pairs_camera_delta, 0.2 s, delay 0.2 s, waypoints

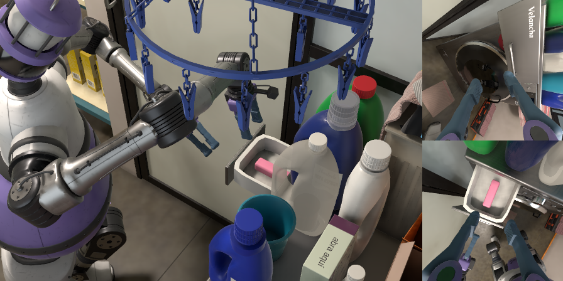R 109 -40 1633, 26 70 67, -45 70 -55, 51. L -4 21 1864, 69 72 -3, 36 -38 -85, 45. Camera 1415, -2 -65 -76

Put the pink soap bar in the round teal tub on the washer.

R: position x=+18 y=+45 z=+73 rotation rx=-0.6 ry=+6.8 rz=+3.5 | L: position x=+1 y=-1 z=-1 rotation rx=+0.3 ry=+0.1 rz=+0.6
